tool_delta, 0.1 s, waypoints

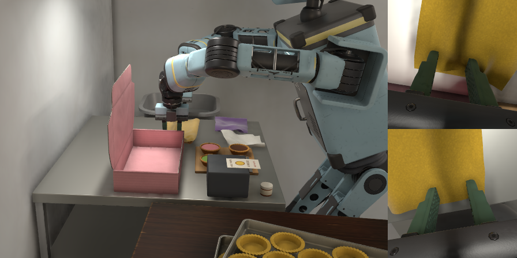R -48 566 1646, 0 100 0, -100 0 3, 36. L -59 566 1427, 1 100 1, 100 -1 -3, 36. Base. Camera 580, 1 35 94, 100 -3 0

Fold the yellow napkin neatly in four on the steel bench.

R500503500499500500506 L500497499501501500506
